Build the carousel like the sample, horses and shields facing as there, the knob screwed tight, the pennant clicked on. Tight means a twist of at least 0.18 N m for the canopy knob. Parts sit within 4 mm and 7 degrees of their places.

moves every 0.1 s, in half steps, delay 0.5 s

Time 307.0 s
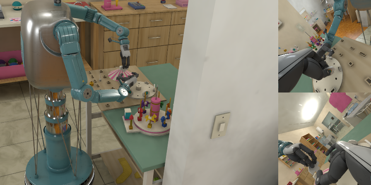C530 R498739722465491593594498535036t515512612i515582613m506543574e442722626 L492734737499600498462502593001t515462624i521447626m504445625e428672800

R495494489
R490488474
R481476445
R475466424
R472460412e471476406
R471462414e470472412
R477470435e474478438
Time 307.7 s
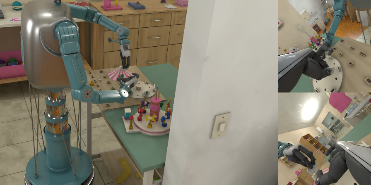C530 R498739720465491593594498535036t515512612i515582613m506544574e440722622 L492734737499600498462502593001t515462624i521447626m504445625e428672800

R486482458e477488468 L500502502
R494490481e488496490 L508510506500498500500
Re496500499 L519520512502496500500
L536538523502492500500
L551556534504488501500e520520471
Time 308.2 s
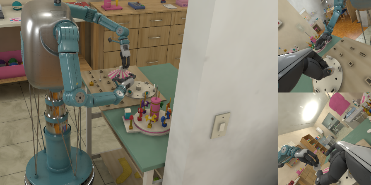C530 R491730700465491593594498535036t515512612i515582613m506544574e433716602 L492734737499600498462502593001t515462624i521447626m504445625e428672800

L556568539504486501500e524526462
L551568536504488499500e523530456
L531556522502492500500
L512538508
L500520502
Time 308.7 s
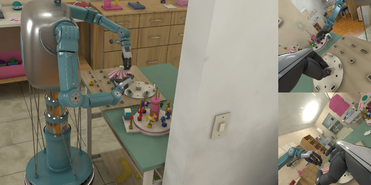C530 R490728697465491593594498535036t515512612i515582613m506544574e431716600 L497740741498600499459501591001t515462624i521447626m504445625e431675796

L500508500
hold
hold
hold
L498500500500498498500
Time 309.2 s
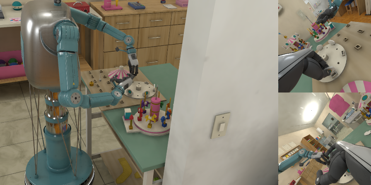C530 R490728697465491593594498535036t515512612i515582613m506544574e431716600 L506753747498600500452499588001t515462624i521447626m504445625e434681788

L498500502497496495500
L498504502495494495500
L498508500
L500510498
L500510500
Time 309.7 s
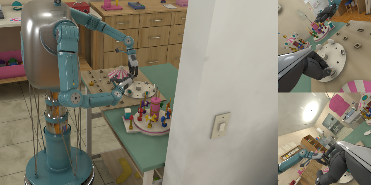C530 R490728697465491593594498535036t515512612i515582613m506544574e431716600 L506754746499600501452499588001t515462624i521447626m504445625e434681789

L500510500
L500510500
L500512500
L500512500
L500508500
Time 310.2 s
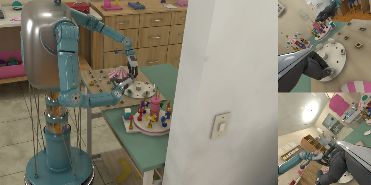C530 R490728697465491593594498535036t515512612i515582613m506544574e431716600 L506756747501600498449502586001t515462624i521447626m504445625e432683789

L500504500
hold
hold
Lt501493498i500505498m500503499
Lt501500500i500500501m500501500
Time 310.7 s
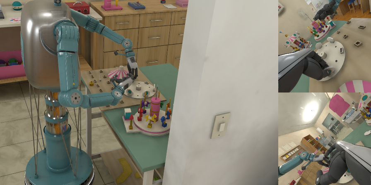C530 R490728697465491593594498535036t515512612i515582613m506544574e431716600 L506758747501600498449502586001t515462624i521447626m504445625e432684788

Lt500501500i500499500m500499500
Lt500502500i500499500m500498500
Lt500502500i500497500m500497500
Lt500502500i500492501m500497500
Lt500506499i500486498m500494500
Li500486498
Lt500503500i500493498m500496500
